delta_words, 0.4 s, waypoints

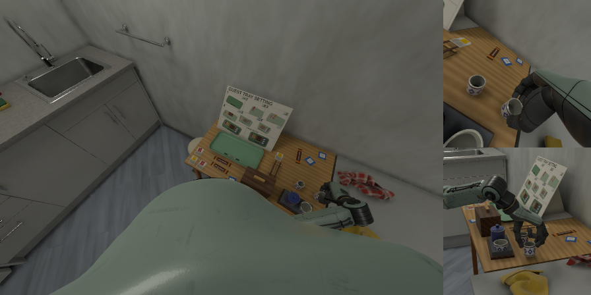R 535 798 191, 0 100 0, 56 0 83, 42, tips 19 24 149, 31 84 150, 8 85 149, -13 49 74. Base. Camera 858, 0 85 52, 100 0 0

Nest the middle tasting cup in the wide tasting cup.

R left 54 up 62 near 31 tipaway 0 close 15t502503500i500498500m500499500r500500499 B500500500
